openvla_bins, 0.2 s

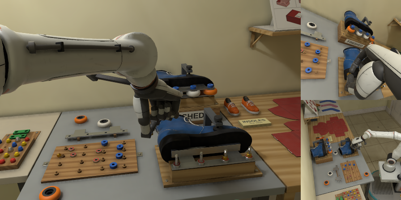R 5 95 723, 5 92 38, 38 -37 85, 0, tips 24 52 155, 26 80 157, 9 64 89, -15 61 79, -31 60 72. Base. Camera 516, -5 -92 -38

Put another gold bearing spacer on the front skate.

154 130 121 130 156 140 1 128 128 128 128 128 128 128 128 128 128 128 128 128 128 128 128 128 128
